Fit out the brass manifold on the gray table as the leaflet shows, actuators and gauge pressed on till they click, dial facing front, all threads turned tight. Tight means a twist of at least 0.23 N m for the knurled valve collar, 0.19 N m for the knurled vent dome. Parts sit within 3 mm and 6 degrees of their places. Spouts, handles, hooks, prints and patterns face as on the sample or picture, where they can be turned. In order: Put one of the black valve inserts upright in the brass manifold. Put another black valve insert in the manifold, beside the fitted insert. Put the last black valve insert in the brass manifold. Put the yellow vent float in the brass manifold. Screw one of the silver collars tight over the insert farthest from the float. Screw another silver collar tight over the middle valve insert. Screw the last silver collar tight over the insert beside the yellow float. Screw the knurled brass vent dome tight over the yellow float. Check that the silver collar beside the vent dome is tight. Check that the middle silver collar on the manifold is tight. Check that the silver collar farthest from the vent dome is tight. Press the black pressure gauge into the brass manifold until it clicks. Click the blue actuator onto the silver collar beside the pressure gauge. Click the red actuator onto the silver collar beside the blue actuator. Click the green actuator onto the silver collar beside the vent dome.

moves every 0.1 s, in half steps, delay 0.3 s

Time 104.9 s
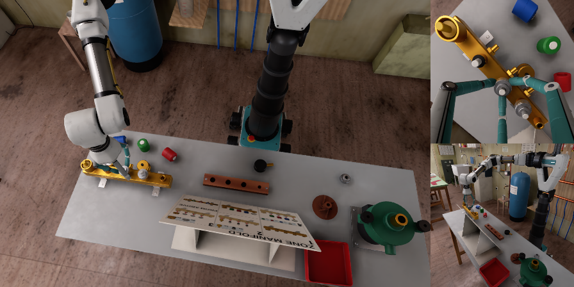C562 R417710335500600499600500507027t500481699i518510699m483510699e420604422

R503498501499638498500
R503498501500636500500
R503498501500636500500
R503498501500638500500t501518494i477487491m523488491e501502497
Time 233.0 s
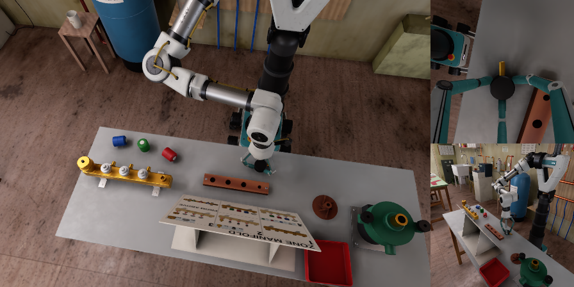C562 R535730347510599501458505409040t500474699i523513700m477513699e455657401

R503492501
R501484502
R496472499499498503500
R489462499496496506500
R479454499489494510500
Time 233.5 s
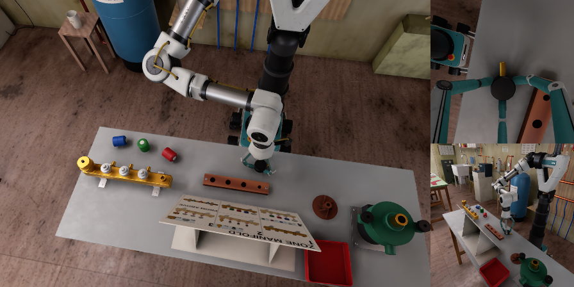C562 R536730347510599501458505409039t500475698i523514699m477514699e455657401

R466452499484490516500
R448454496478486522500
R439460495473482526500
R432466493472482530500e461470515
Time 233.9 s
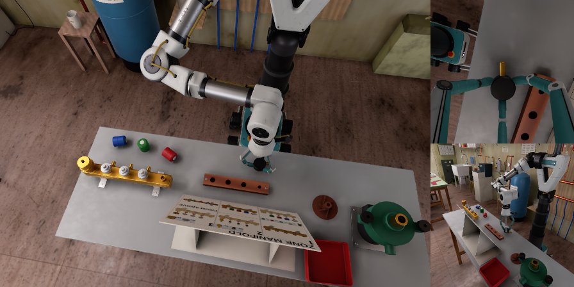C562 R534724346508600498460502408039t500475698i523514699m477514699e453655400

R429468494471480533500e463470516
R428468492471482535500e464472518
R429470494471482535500e465476522
R428470492473482534500m539479483
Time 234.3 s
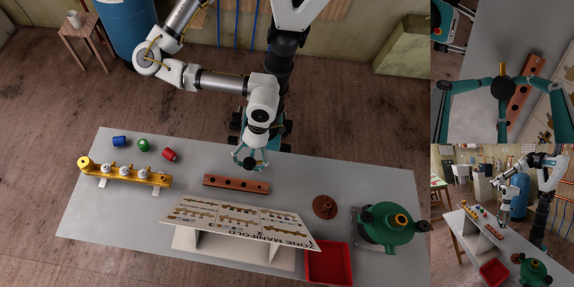C562 R523717344495599484470483406039t500475698i523514699m477514699e448651402

R428470492474482536500
R428472492475482538500
R428472492475484540500
R428472492477484539500
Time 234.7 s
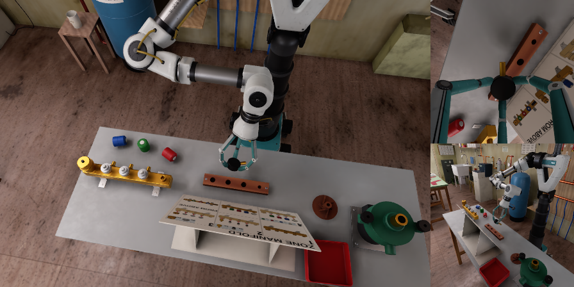C562 R508712341478591466486462408039t500475698i523514699m477514699e442646405

R428472492477486539500e471478526
R428472492478486541500e470476525
R425474491478488541500
R425474491478488543500
